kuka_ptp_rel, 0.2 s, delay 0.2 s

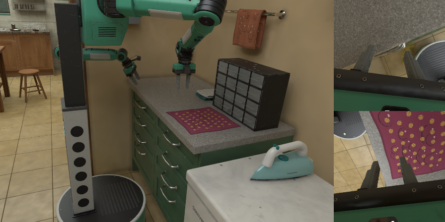R joints 90 51 -124 125 -111 63 -7, 414 -234 1100, -1 0 -100, 100 -7 0, 40. L joints -37 23 -9 133 0 -64 -12, 317 272 998, 50 1 -87, -51 -81 -30, 59. Torso joints 934. Base. Camera -186 -1394 1485, 38 85 -38, 92 -39 5

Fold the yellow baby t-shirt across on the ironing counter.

L: PTP_REL {A1 -3.46, A2 -3.55, A3 2.04, A4 -0.20, A5 -1.09, A6 6.65, A7 3.84}
